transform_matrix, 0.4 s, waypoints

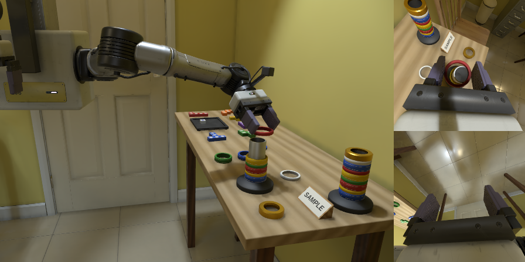R 441 83 275, 0 0 -100, 0 -100 0, 94. L 401 727 173, 74 36 -57, 44 -90 0, 56. Base. Camera 1143 534 394, -95 3 -31, 3 100 1
right matrix: 1.000 0.000 0.000 0.441 0.000 -1.000 -0.001 0.083 0.000 0.001 -1.000 0.275; gripper: 0.094
left matrix: 0.511 0.441 0.738 0.401 0.254 -0.898 0.361 0.727 0.822 0.003 -0.570 0.173; gripper: 0.056
base: 0.000 0.000 0.000

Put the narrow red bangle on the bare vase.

right matrix: 1.000 0.000 0.000 0.441 0.000 -1.000 0.000 0.084 0.000 0.000 -1.000 0.275
left matrix: 0.516 0.423 0.745 0.408 0.246 -0.906 0.344 0.714 0.821 0.006 -0.571 0.168; gripper: 0.051
